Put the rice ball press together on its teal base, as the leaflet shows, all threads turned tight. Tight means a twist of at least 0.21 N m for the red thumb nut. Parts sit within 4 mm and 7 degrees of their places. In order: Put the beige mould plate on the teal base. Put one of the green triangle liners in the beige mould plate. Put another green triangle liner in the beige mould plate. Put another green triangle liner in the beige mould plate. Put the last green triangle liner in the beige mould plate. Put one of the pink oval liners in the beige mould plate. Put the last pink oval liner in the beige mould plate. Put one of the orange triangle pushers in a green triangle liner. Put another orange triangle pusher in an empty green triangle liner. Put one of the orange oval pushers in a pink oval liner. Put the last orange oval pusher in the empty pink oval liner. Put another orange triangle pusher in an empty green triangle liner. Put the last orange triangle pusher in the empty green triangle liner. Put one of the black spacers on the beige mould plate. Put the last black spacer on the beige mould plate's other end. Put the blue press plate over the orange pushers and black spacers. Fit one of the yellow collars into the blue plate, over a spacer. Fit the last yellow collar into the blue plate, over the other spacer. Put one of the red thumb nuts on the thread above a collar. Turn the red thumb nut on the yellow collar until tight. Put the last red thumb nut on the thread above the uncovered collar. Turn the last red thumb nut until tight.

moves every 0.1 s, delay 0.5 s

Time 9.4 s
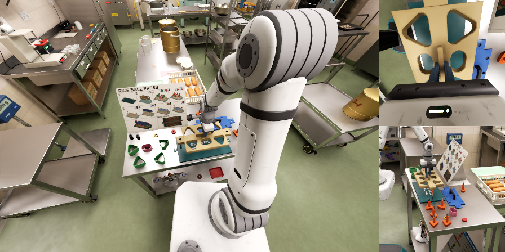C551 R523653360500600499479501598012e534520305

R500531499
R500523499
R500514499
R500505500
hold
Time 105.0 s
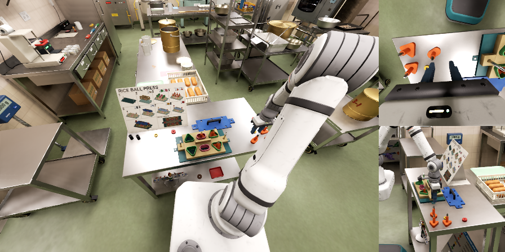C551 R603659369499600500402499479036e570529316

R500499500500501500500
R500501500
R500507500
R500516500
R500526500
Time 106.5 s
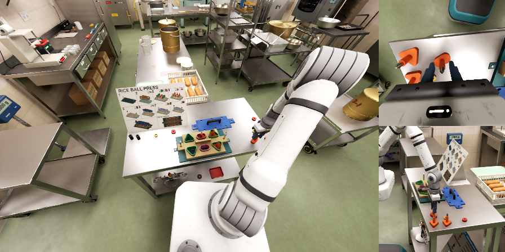C551 R608673369499600500402499480036e579538324

hold
hold
hold
hold
hold
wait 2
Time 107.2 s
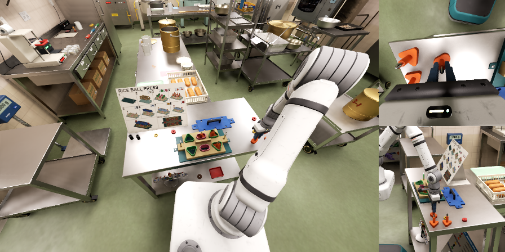C551 R608673369499600500402499480015e579538324

R499497500
R498492500
R491486498500501500500
R480479495500503500500
R466476492500506500500
R454476490500508500500
R447478489499509500500
R445479489499509500500
R445479488500509501500
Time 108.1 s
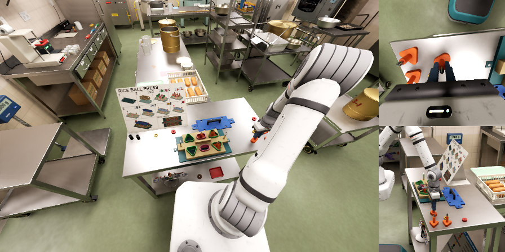C551 R605670368499600500402499480015e577536322

R445479488500509501500
R445479488500509501500
R444479488500509500500
R444482488500509501500
R444485488500509501500
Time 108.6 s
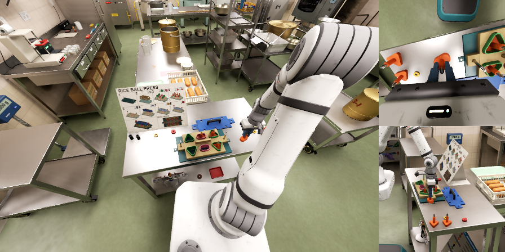C551 R579657362500600499400500496015e559524311

R444493488500509501500
R444501489500509501500
R447512489499509501500
R454523491500508501500
R464527493500506501500
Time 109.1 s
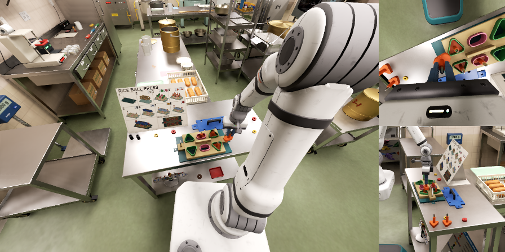C551 R552648356500600500401500512015e545517298

R475523495500504501500
R486514498
R495507499
R499502500
hold
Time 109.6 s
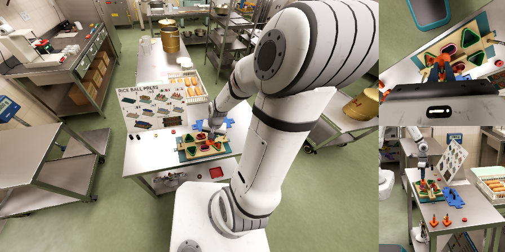C551 R528654351500600500403500525015e536518300

hold
R500503500500499500500
R500507500500498500500
R500512499
R500515500
R500519500
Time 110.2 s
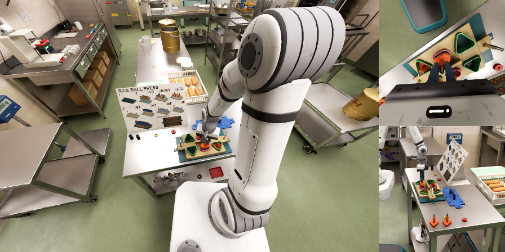C551 R524658350500600499404500527015e534519304

R500521501
R500518500
R500513500
R500506499
hold
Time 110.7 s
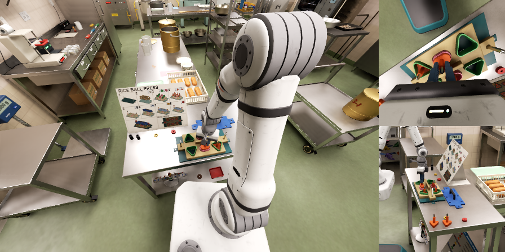C551 R524665350500600499403500525015e533522310

hold
R500500500500500500521
hold
R500499500
R500498500
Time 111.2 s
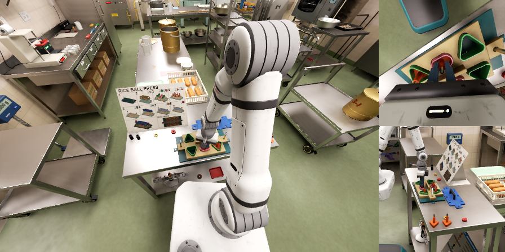C551 R524670350500600499403500525015e532525316

R500494500
R501487500
R504475501500499500500
R510466501
R524468504500497500500
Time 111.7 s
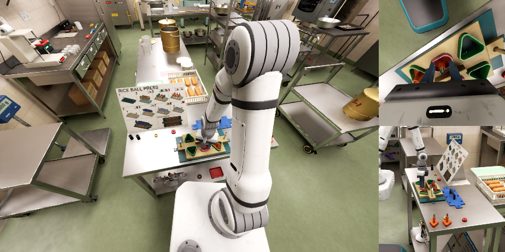C551 R524670350500600499403500525036e532525316

R537476506500495499500
R549488508500494499500
R555496509500493500500
R559500509500493500500
R559501510500493499500
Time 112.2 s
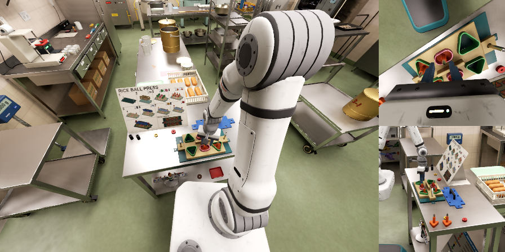C551 R529658351500600500403500523036e536519304

R559502509500493499500
R559503509500493499500
R559503510500493499500
R559503510500493499500
R558503510500492499500
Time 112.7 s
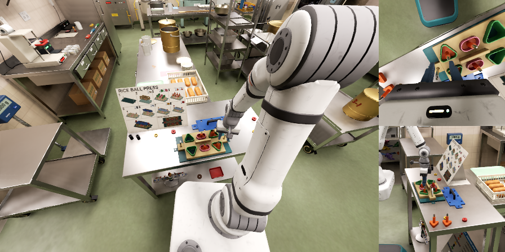C551 R555655355499600500401499512036e547519303

R559503510500492499500
R559503510500493499500
R559503510500493499500
R558503509500493500500
R558503509500493500500
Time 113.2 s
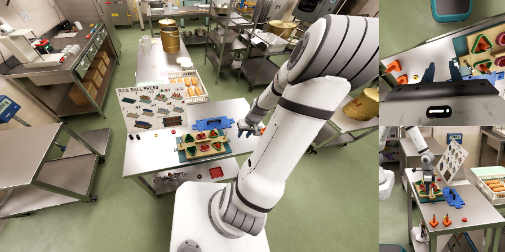C551 R584656360499600500400499500036e561523309

R556503509500493499500
R552504509500493499500
R540504507500495499500
R526503504
R512501502500499499500
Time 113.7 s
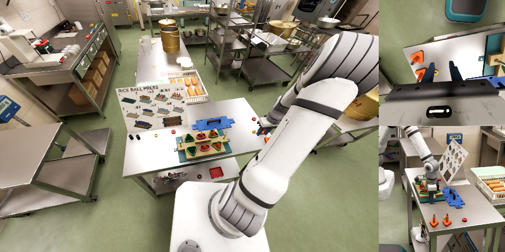C551 R613658365499600500401499487036e576531314

hold
hold
R499500500500500500500
hold
R500504500
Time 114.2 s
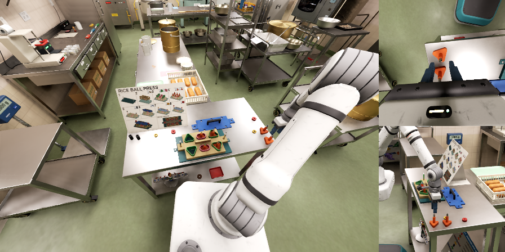C551 R630659368499600500402499480036e585537317

R500511500
R500521500
R500530500
R500531500
R500524500
R500512499
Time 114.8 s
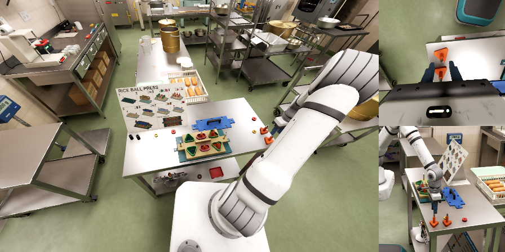C551 R631661368500600500402499480036e586538318

R500505499
hold
hold
hold
R499499500500500500475
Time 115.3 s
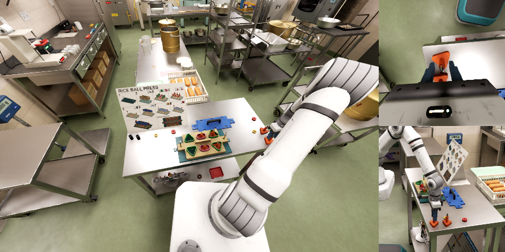C551 R631673368499600499402499480036e590544322

hold
hold
hold
hold
hold
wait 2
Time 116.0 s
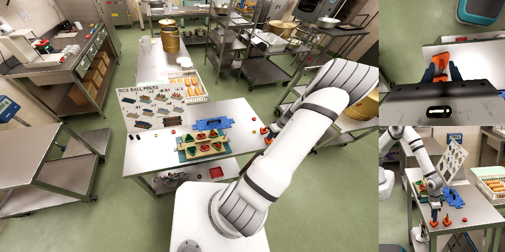C551 R630673368499600500402499480032e590544322

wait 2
R500497500
R499493500
R492487500
R480481500500501500500
R466478500
R455478500500502500500
R448480499500503500500
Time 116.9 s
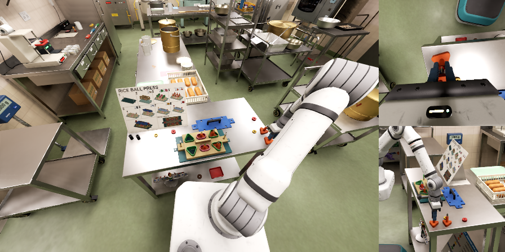C551 R630673368499600500402499480015e590543322

R445481499500503501500
R444481499500502501500
R445482500500503501500
R445482500
R445481500500503501500
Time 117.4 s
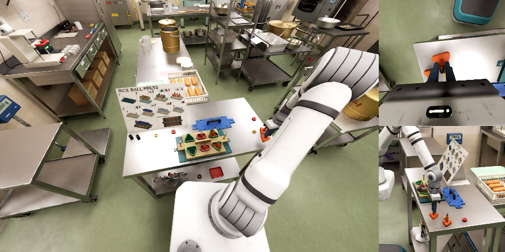C551 R616663368500600500402500482015e577534318

R444481500500503501500
R444481499500503500500
R444483500500502500500
R444486500500502501500
R443491500500503501500
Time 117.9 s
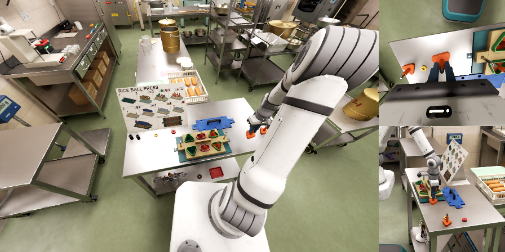C551 R589654368500600500401500486015e561524311

R443496500500503501500
R442500500500503501500
R442503500500503501500
R441504500500503501500
R441505500500503501500
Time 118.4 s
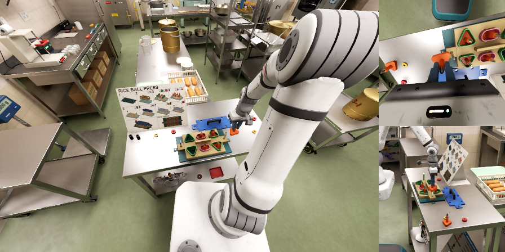C551 R561646367500600500400500491015e547519304

R442507501
R444510501500502501500
R447516501500503501500
R451523500
R460524501500502500500
